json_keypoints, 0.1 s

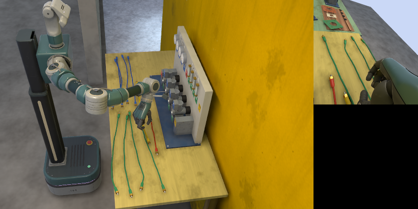R 491 -392 122, 15 -15 -98, -70 -71 0, 12, tips 17 28 106, 18 66 107, 6 43 74, -10 40 66, -21 39 60. Base. Camera 335 -1467 1295, 14 72 -68, 99 -15 5
{"arm": {"points": [473.1, -374.1, 239.3, 501.8, -380.8, 121.9, 479.4, -403.4, 122.0], "thumb": [17.4, 27.9, 106.5], "index": [17.6, 66.3, 107.3], "middle": [6.1, 43.2, 74.2], "ring": [-9.9, 40.3, 66.4], "little": [-20.8, 39.1, 59.9]}, "base": [0.0, 0.0, 0.000]}

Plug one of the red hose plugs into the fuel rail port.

{"arm": {"points": [490.5, -379.8, 223.3, 518.1, -392.5, 106.1, 491.0, -410.0, 106.1], "thumb": [17.0, 27.5, 106.4], "index": [17.4, 66.6, 107.6], "middle": [6.1, 43.3, 73.7], "ring": [-10.0, 40.3, 66.6], "little": [-20.5, 39.1, 59.9]}, "base": [-0.1, -0.1, 0.000]}
